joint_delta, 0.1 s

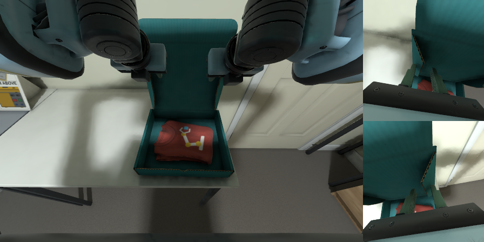R joints 145 35 -90 116 65 -86 81, 575 -115 236, 70 1 -71, 2 -100 1, 37. L joints 146 30 -90 113 65 -86 82, 581 90 244, 71 -1 -70, -3 -100 -1, 37. Torso joints 276. Base. Head 0 49. Camera 231 0 424, 66 0 -75, 0 -100 0

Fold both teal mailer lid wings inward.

R500495502494502503497499 L507495492494504511501499 T499 B500500500
